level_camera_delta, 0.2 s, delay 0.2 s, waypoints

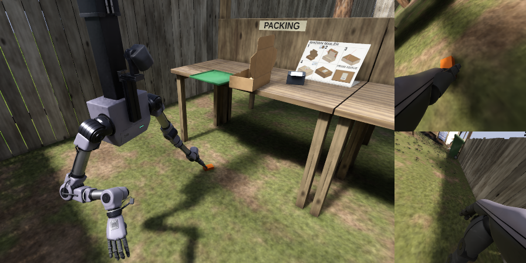R -350 903 615, 6 100 -3, 29 -5 -96, 96, tips 15 -12 123, 26 105 124, 5 106 125, -16 106 122, -40 102 103. L -27 1273 1576, -25 94 -24, -68 -34 -64, 28, tips 55 -104 75, 30 -140 101, 5 -154 102, -20 -144 98, -44 -123 85. Base. Camera 1332, -1 48 88, 100 3 0

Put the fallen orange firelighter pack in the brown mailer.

R500501500t500500500 L501507502501500500500t500500500i500498497m500501501r500500500l500499499 B500500500
